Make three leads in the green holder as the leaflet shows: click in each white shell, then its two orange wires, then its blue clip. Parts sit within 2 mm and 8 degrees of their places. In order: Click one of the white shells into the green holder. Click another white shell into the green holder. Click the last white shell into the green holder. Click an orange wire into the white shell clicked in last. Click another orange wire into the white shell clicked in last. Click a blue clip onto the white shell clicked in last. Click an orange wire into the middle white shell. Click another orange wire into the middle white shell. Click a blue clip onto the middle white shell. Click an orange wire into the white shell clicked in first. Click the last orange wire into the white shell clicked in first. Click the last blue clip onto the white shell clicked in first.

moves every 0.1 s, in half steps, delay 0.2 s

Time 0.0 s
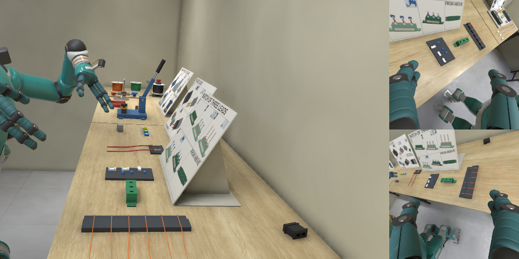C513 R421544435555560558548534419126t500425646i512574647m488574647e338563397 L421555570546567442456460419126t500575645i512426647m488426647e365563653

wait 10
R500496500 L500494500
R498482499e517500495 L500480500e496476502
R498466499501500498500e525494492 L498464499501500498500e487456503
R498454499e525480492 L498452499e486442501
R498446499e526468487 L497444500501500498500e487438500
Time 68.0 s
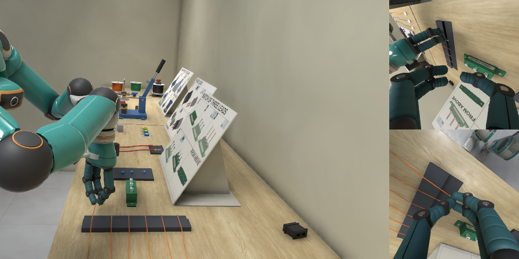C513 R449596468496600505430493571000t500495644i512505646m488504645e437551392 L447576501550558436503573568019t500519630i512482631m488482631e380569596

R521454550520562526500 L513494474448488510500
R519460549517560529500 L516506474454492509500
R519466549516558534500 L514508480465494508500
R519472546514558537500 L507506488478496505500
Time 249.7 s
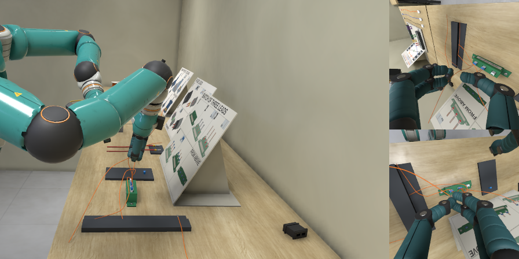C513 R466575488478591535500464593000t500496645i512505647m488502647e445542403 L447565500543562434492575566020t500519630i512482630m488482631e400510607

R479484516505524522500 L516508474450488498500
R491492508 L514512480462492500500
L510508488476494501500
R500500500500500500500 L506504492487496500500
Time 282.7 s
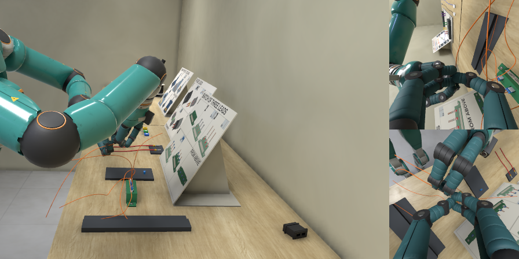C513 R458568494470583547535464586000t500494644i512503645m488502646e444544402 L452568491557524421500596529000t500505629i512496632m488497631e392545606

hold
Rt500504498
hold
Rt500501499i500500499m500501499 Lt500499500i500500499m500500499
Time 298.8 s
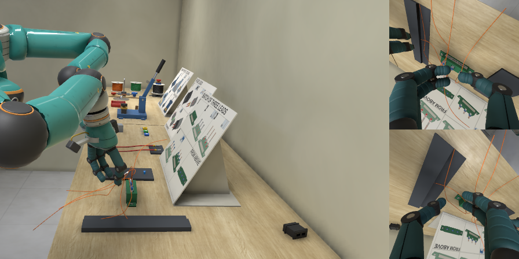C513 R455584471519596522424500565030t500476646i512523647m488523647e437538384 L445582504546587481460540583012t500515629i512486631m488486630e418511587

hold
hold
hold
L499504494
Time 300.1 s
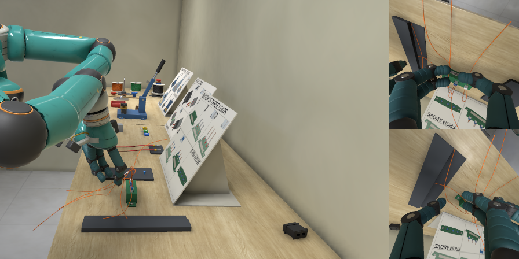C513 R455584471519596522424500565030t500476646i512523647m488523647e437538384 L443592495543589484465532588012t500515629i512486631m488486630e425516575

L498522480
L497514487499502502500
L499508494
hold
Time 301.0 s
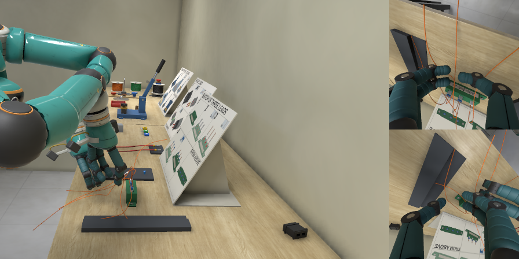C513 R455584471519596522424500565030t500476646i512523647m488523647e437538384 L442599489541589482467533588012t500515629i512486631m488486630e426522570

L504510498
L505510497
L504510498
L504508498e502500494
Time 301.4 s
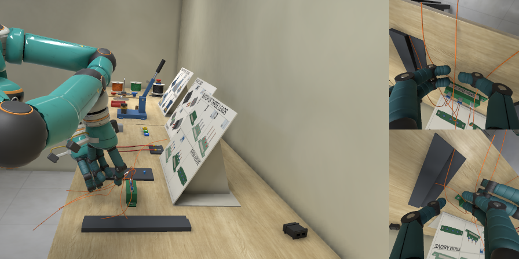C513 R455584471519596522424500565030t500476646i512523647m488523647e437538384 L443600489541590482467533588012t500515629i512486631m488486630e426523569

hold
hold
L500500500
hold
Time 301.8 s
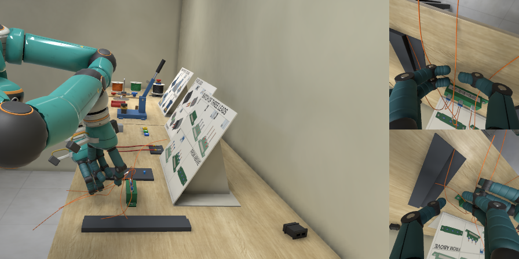C513 R455584471519596522424500565030t500476646i512523647m488523647e437538384 L443602489541590482467533588012t500515629i512486631m488486630e426524569

Rt500504500i500495500m500495500 Lt500496500i500504500m500504500
R503496497502506504500t500505500 Lt500495500i500505500m500505500
R505488494507516511500t500505500i500494500m500495500 Li500505500
R510478488512530523500t500505500i500494500m500495500 Lt500496500i500505500m500505500
R515472481518540532500t500505500m500495500 Lt500496500i500505500m500505500
R517466485519546536500t500503499i500498499m500497499 Li500505500m500505500
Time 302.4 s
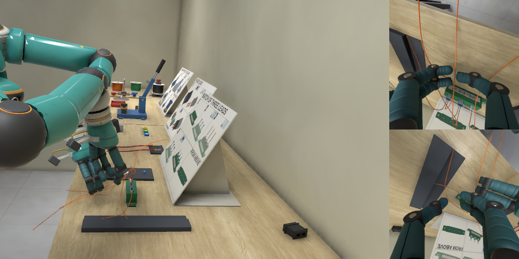C513 R455583470517596523427496569021t500480645i512518647m488519647e437538383 L443602489541589482467533588004t500511629i512490631m488490630e426524569

R516462493517548539500t500506498i500495498m500495498 Lt500496500i500505500m500505500
R513458506514548543500t500501500i500498500m500499500 Lt500496500i500505500m500505500
R513456516513548544500t500504499i500496499m500497499 Lt500496500i500505500m500505500
R511456522509548546500t500505498i500496499m500496499 Lt500495499
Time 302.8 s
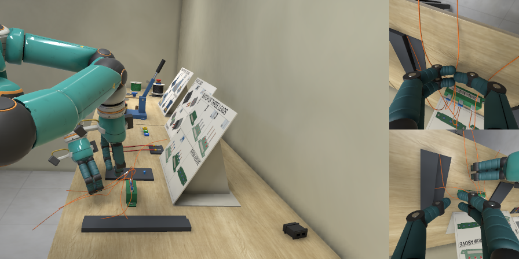C513 R458576467500595532458471586012t500485645i512514646m488514646e435536379 L443602489541589482467533588000t500507630i512495631m488495631e426524569

R511456522506546546500t500499501i500501501m500500501 Lt500498498i500502498m500502498
R511456522503544544500i500503501 L499496502t500496497i500504497m500503498
R509460520502540542500 L496492502t500494496i500506496m500505497
R507470516501530534500 L495486503t500493495i500507496
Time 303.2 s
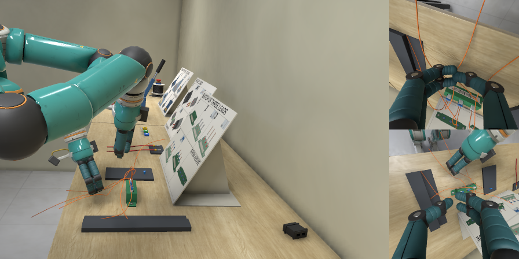C513 R460566472482589541503459591004t500490644i512510645m488511645e438535384 L443602489541590482467533588000t500506631i512497632m488498631e426524569

R504482511500518523500 L495480503t500494496
R502492504500510510500 L495470506m500505497
L495462509
L498458512
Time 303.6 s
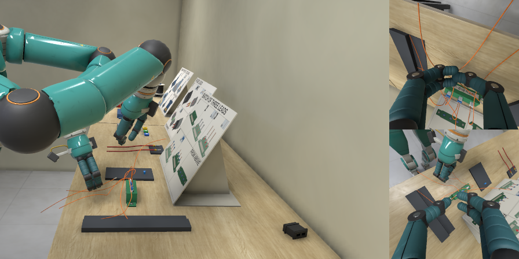C513 R462559475470584546534464587010t500486645i512513647m488513647e441533388 L443599489541589482467533588000t500505630i512499631m488498631e426522570

L500458510
L499466507
L501474506
L500488503
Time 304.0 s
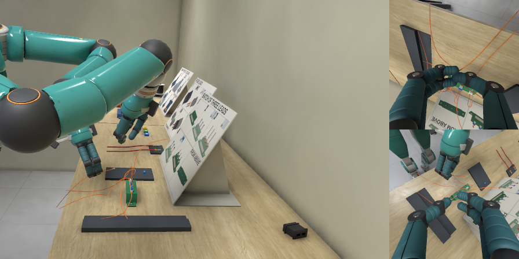C513 R461559475470583546536465587010t500486645i512514647m488513647e441533388 L442590491541589482467533588000t500505630i512500630m488499631e426516573

hold
L500500500
hold
hold
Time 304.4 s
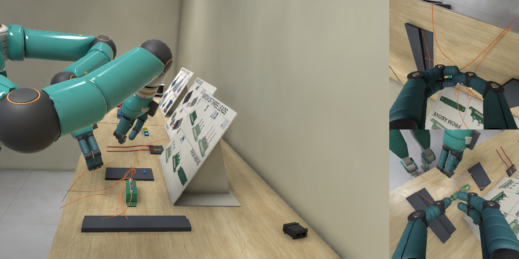C513 R461559475470583546536465587010t500486646i512514647m488513647e441533388 L442587492541589482467533588000t500505630i512500630m488499631e425513574

R499500504 L500496500498504496500
R500502510 L499490502495510493500e493490515
R499502517 L500484503490518490500
R498504522 L500476503486524486500
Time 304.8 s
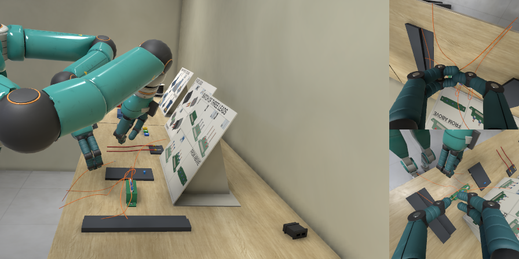C513 R461559476470583546536465587010t500486646i512514647m488513647e441534388 L442586492542589481469534589000t500505630i512500630m488499631e425513574

R497506523 L497472503484528482500
R498504524 L499470502484530479500
R498504524 L498472499483530476500
R498504524e509498515 L497474495483528476500
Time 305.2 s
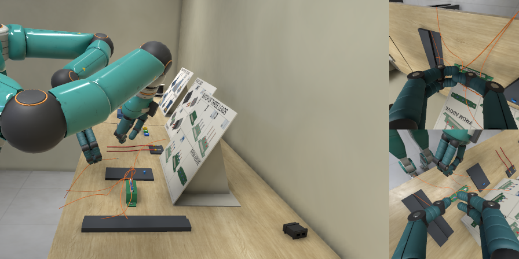C513 R461560480470583546536465587010t500486646i512514647m488513647e443534391 L442581492546582466487544589000t500505630i512500630m488499631e420512583

R497506526e507498516 L494478488485528475500
R497504526 L494478479483528473500
R498504524503498500500 L494480479484526472500
R498506522 L494484479484524472500
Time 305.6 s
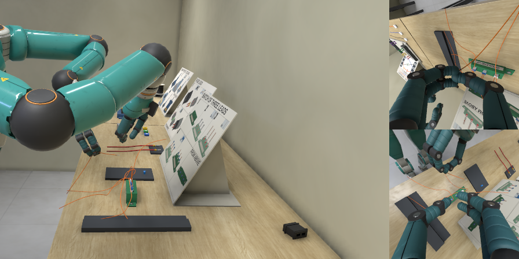C513 R460561485470583546536465587010t500486646i512514647m488513647e444534395 L441575490550568446515554583000t500504630i512500630m488500630e414514593

R499504517500500500500 L494484479484522472500
R500500510 L494484479486520473500
R499500504 L496488486488514480500
L496494492492508488500
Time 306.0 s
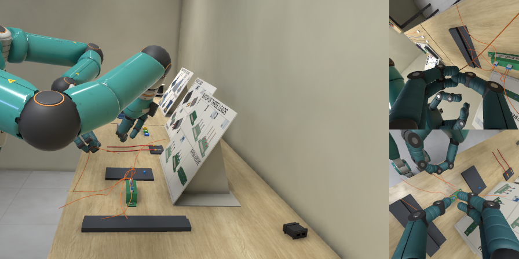C513 R460562490469583547535464587010t500486646i512514647m488513647e445535399 L440571485551550430542557571000t500504630i512500630m488500630e409522598

L498496496497504495500
hold
hold
hold
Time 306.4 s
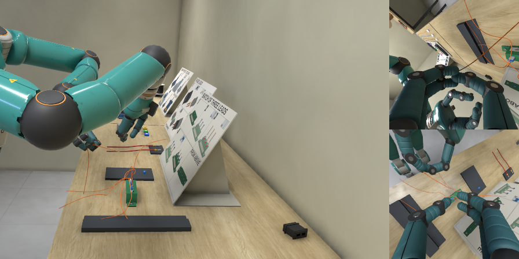C513 R460562491470583547535464587010t500486646i512514647m488513647e446535399 L439569483551540424552556564000t500504630i512500630m488500630e406527600

hold
R500506503497498503500
R499514507495494509500
R498522512492490517500
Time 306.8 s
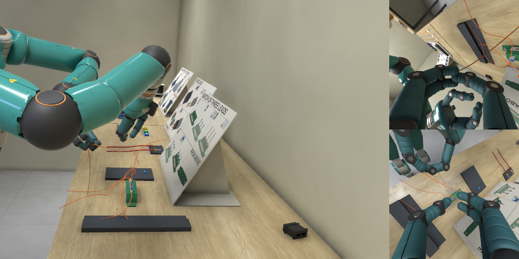C513 R460562491469583547535464587010t500486646i512514647m488513647e446535399 L439569483551540424553556564000t500504630i512500630m488500630e406527600

R499528514489486520500
R497530516486484520500
R496532517486486520500
R496530517486486520500
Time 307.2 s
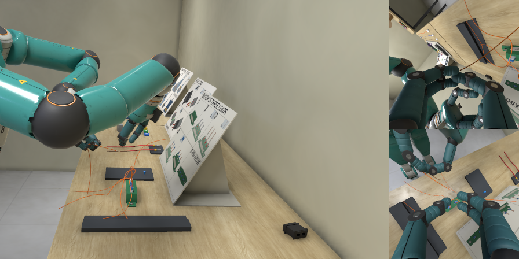C513 R459566492460582541533471590010t500486646i512514647m488513647e448536406 L439569483551540424553556564000t500504630i512500630m488500630e406527600

R497530516486486520500
R497524513490488515500
R498518509494492511500
R499508504496496505500
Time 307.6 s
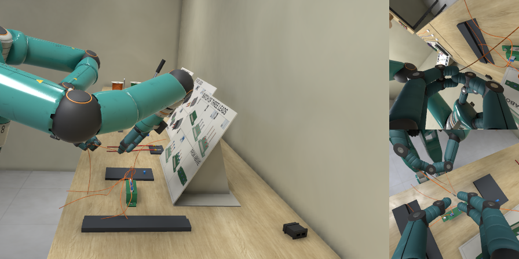C513 R458573496442577525525487596010t500486646i512514647m488513647e450537420 L439569483551540424553556564000t500504630i512500630m488500630e406527600

hold
hold
R500502500
R497504500499500502500
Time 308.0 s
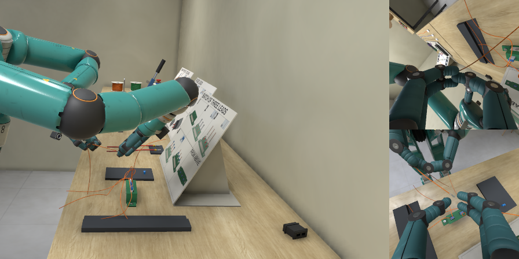C513 R458575497437575520521491597010t500486646i512514647m488513647e450537425 L439569483551540424553556564000t500504630i512500630m488500630e406527600

R494506501
R494508501497500503500
R494508501
R496504502
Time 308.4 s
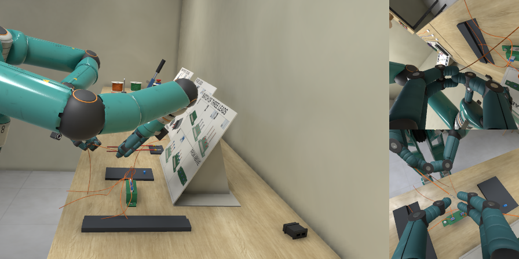C513 R457576497437575520521492597010t500486646i512514647m488513647e450538425 L439569483551540424553556564000t500504630i512500630m488500630e406527600

hold
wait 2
Rt500504500i500496500m500495500
Rt500505500i500495500
Rt500505500i500495500m500494500
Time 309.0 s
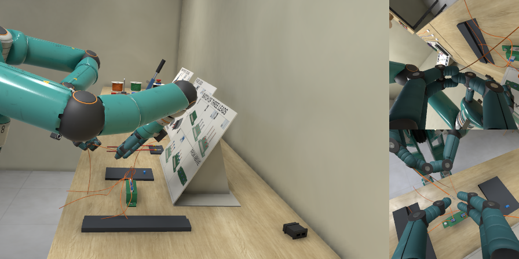C513 R456577497436574519521493597010t500486646i512514647m488513647e449538425 L439569483551540424553556564000t500504630i512500630m488500630e406527600

Rt500505500i500495500m500494500
Rt500505500i500495500
Rt500502499i500499499m500498499
Rt500505498i500496498m500496498
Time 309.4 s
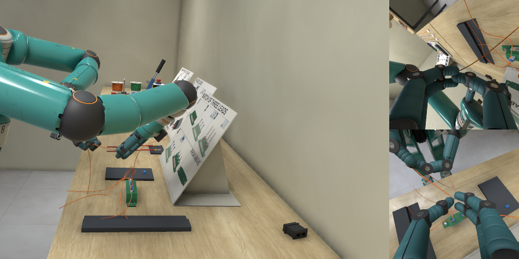C513 R456577497436574519521493597000t500491646i512509647m488508647e449538426 L439569483551540424553556564000t500504630i512500630m488500630e406527600

Rt500507496i500494497m500494497
Rt500508496m500494497
Ri500494498
hold
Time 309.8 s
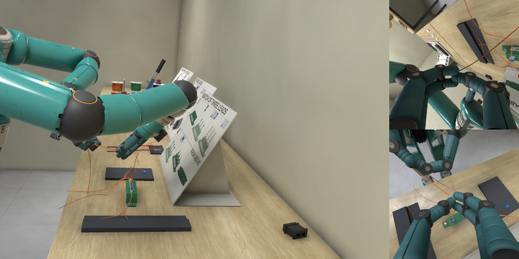C513 R456577497436574519521493597000t500495644i512506646m488504646e449538426 L439569483551540424553556564000t500504630i512500630m488500630e406527600

Rt500505498
hold
hold
Rt500501499i500501500m500498499
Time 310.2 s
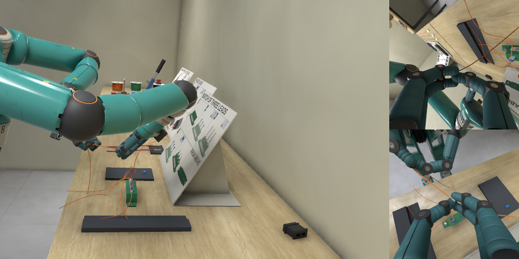C513 R456577497436574519521493597000t500497644i512503645m488504646e449538426 L439569483551540424553556564000t500504630i512500630m488500630e406527600

Rt500495500i500506501m500504500
Rt500490502i500510502m500509501
Rt500490502i500510502m500509501
hold
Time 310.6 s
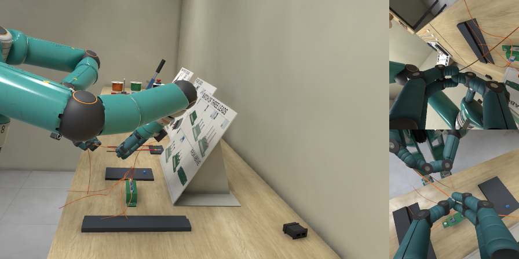C513 R456577497436574519521493597000t500494644i512505645m488505645e449538425 L439569483551540424553556564000t500504630i512500630m488501630e406527600

Ri500503500
hold
hold
hold
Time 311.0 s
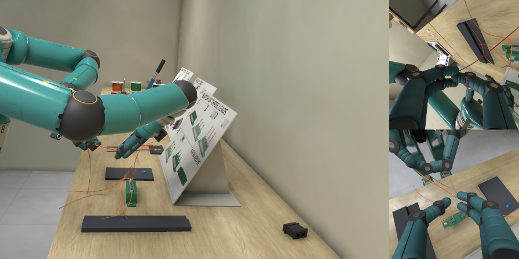C513 R456577497436574519521493597010t500486646i512513647m488513647e449538425 L439569483551540424553556564000t500504630i512500630m488501630e406527600

R500498500
hold
R501498498
R501498498
hold
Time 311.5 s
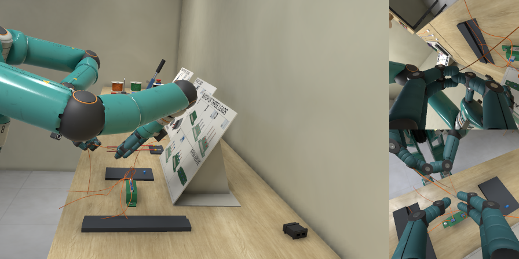C513 R456576497436574519521493597011t500486646i512513646m488513647e449538425 L439569483551540424553556564000t500504630i512500630m488500630e406527600

hold
hold
hold
Rt500504500i500497500m500497500
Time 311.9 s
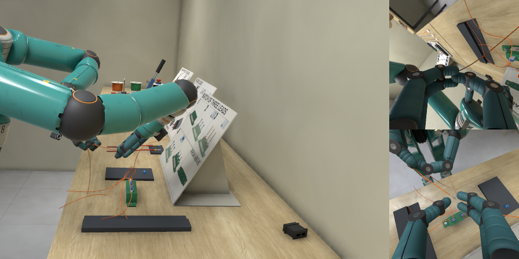C513 R457576497436574519521493597011t500486646i512513646m488513647e450538425 L439569483551540424553556564000t500504630i512500630m488500630e406527600

Rt500506500i500495500m500495500
Rm500495500
Rt500506500i500495500m500495500
Rt500505500i500495500m500495500
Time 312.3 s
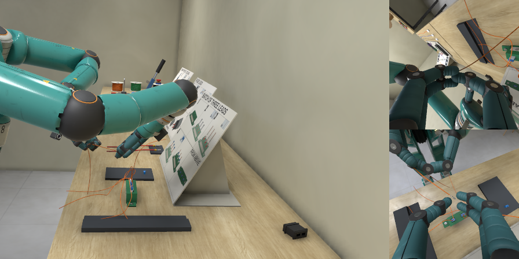C513 R457576497436574519521493597008t500487646i512512647m488512647e450538425 L439569483551540424553556564000t500504630i512500630m488500630e406527600

Rt500502499i500499500m500499500
Rt500504497i500497498m500497498
Rt500507496i500494497m500496497
Rt500508496i500493497m500495497
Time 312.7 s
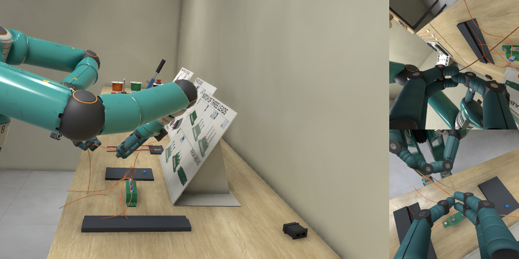C513 R457576497436574519521493597000t500493646i512507647m488506647e450538425 L439569483551540424553556564000t500504630i512500630m488500630e406527600

hold
hold
Rt500505498m500497499
Lt500496497i500503498m500502499
